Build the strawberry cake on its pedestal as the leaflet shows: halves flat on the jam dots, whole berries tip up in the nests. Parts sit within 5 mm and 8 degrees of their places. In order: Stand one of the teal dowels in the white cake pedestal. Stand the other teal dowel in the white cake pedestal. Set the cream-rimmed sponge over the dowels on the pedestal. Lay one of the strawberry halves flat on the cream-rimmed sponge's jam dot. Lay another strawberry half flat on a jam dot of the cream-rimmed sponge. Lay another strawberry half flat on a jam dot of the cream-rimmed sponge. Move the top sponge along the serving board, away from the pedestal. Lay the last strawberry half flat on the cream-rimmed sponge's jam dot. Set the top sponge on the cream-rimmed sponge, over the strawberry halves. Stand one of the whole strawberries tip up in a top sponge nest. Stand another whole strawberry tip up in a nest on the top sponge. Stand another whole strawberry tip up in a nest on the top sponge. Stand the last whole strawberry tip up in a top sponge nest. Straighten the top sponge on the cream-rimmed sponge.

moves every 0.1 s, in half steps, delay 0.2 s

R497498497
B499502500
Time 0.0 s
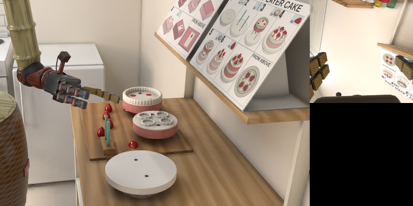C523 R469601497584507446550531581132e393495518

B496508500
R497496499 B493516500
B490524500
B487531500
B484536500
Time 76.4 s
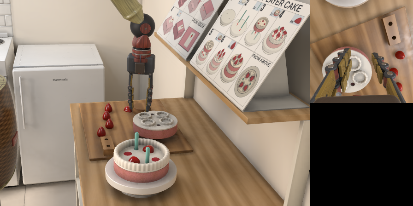C523 R490638583499600499400499500044e422491565

R479516606501456497500
R477516605501458497500
R479514604501458497500
R479516604502458499500
R479516606502458499500
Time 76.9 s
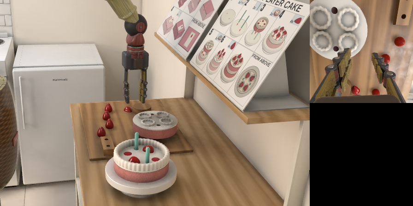C523 R485643610501600497407500464045e420496578

R479518604499458498500
R479518604499460498500
R479518604501460497500
R479522600501462497500
R482540581502468499500
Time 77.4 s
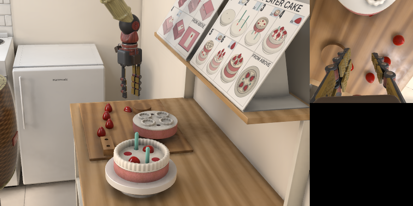C523 R479649642503600497431499428044e417506598

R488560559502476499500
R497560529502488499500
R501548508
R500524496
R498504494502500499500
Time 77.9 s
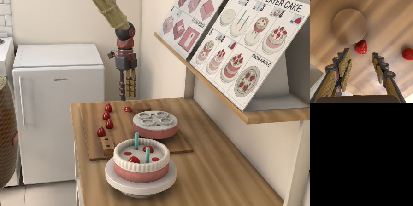C523 R476661659504600497448499414044e418518608

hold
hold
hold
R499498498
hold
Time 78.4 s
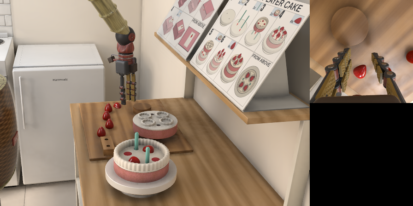C523 R476665658504600497448500414044e419520608

hold
R480494510502504499503
R460494528503510501500
R441498544503514503500
R430502551504516505500
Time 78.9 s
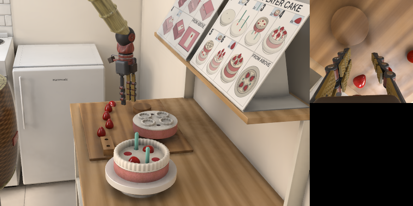C523 R475665659504600498447500415044e418520609

R440506543504516505500
R456506529503512503500
R478504514501506502500
R492500501501502502500
hold
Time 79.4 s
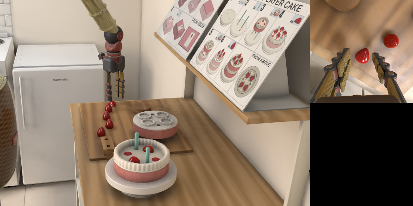C523 R460667671501600500437501423047e412520615

hold
hold
hold
R493510503
R487524505
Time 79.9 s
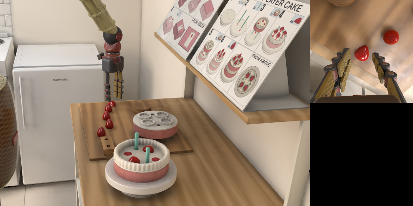C523 R460667671500600500436500423047e411521615

R489530505
R496522502
hold
R498500496
hold
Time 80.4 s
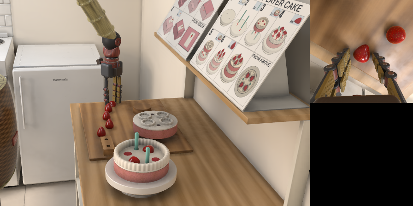C523 R458674673500600500436500423048e412525617

R497496497500500500483
hold
hold
hold
hold
hold
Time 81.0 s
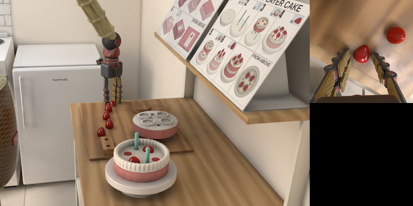C523 R458674673500600500436500423046e412526617

hold
hold
R499496498500500500495
hold
hold
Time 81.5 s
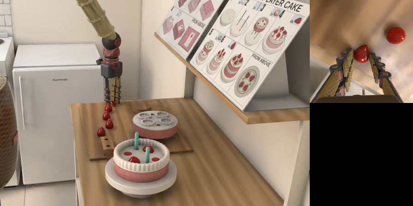C523 R458674673500600500436500423034e412526617

R497496497
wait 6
R498496496
hold
hold
hold
R499478498
R499456498
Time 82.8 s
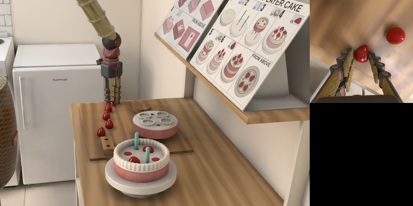C523 R458674672500600500436500423033e412526617

R499426498
R497408493500502500500
R500402474500510500500
R504414448498518501500
R510442420498530501500
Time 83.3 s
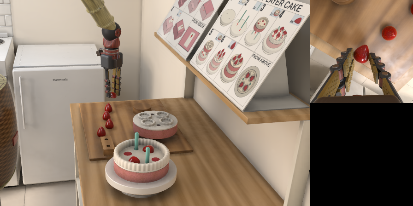C523 R458660672501600501435501424033e409515614

R514466399499538503500
R514480390501542502500
R515482392500542500500
R513482392497542499500
R511482391498544501500
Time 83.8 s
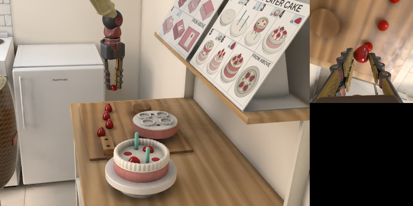C523 R462647651500600501417501445033e409500599

R511482391498544501500
R513482391498544501500
R514482390498546501500
R514482390497546499500
R513480391497548499500
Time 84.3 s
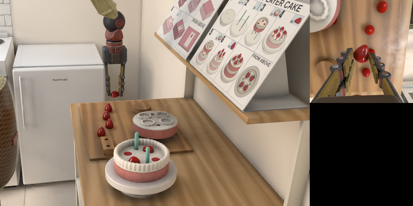C523 R466643622500600501402500483033e410491584

R513482391498548501500
R513482391498548501500
R513482392498548501500
R515482392497550499500
R514482390497550499500
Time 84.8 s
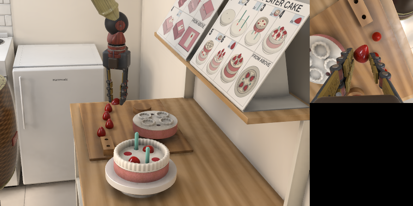C523 R470638593500600501404500527033e411485568

R513482391498550501500
R513482391498550501500
R514486390497550499500
R514488390497550499500
R514490390499550498500
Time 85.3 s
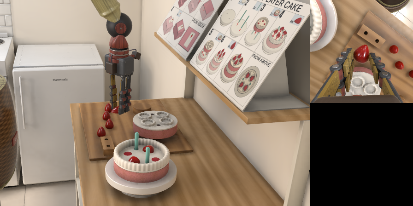C523 R474634565500600500426500568033e411481552

R514494390499550498500
R514496390498550501500
R515498396498548501500
R511498417497538499500
R506498443497524499500
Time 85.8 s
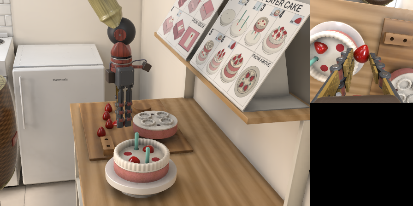C523 R478633536500600500465500594033e412481538

R503496471497512499500
hold
hold
hold
hold
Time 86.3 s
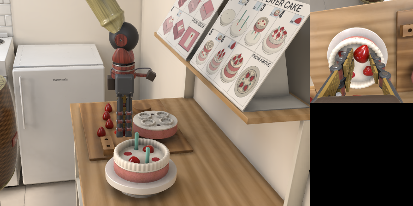C523 R480633522500600500485500599033e413482532

hold
R497498499
R498498501
hold
R498498501
hold
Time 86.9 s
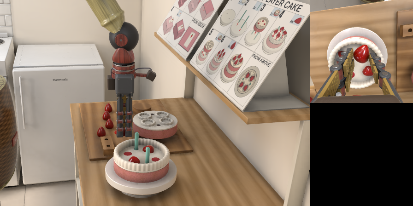C523 R481633523500600499485501599033e414482532

hold
R512500502
R524506505
R521524504
R512542502502498499500
R503554501
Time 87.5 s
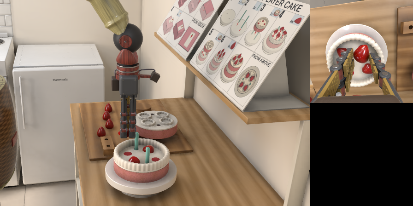C523 R484635523500600499485501599033e416484532

R500552500
R496540500
R496528500
R497518499
R497514499500502500510
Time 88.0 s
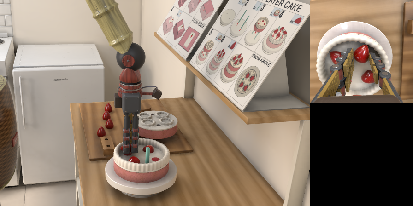C523 R485648523500600500484500599033e423493531

R498508501500500500506
R498500501500500500500
hold
hold
hold
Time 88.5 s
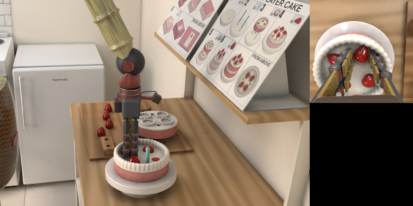C523 R485651523500600500485500599039e425495531

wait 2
R497480499
R498458501
R500428500
R497414503500496500500
R504414524498482501500
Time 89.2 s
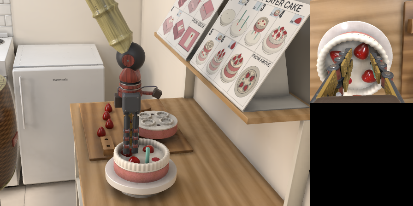C523 R485646524500600500485500599039e423492531

R513432551498466501540
R524472577500450500540
R529508594501440502540
R528526603501436502540
R530526602500434500540
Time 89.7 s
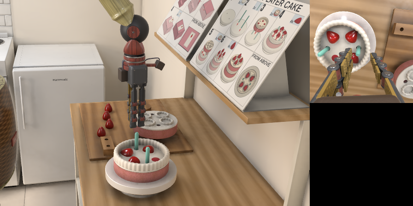C523 R489631536501600500457501590039e416483537

R527524599502434499540
R524524598502436499540
R526524598502436499540
R528524599502436499540
R528524599502438499540
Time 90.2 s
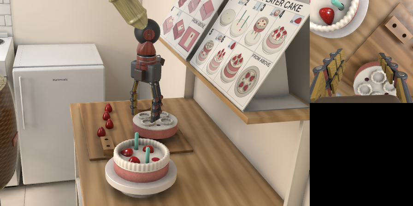C523 R497638563500600499413500550076e424491551

R528526599502438499540
R528524597502440499534
R525522591501444497500
R519516572503456497500
R512510549504470498500
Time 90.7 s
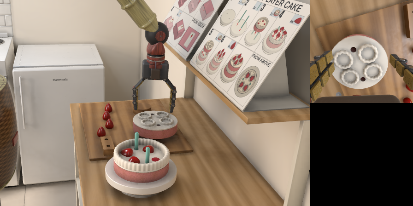C523 R505646591499600499400499494120e431502566

R505502522502484499500
hold
R498498496
hold
hold
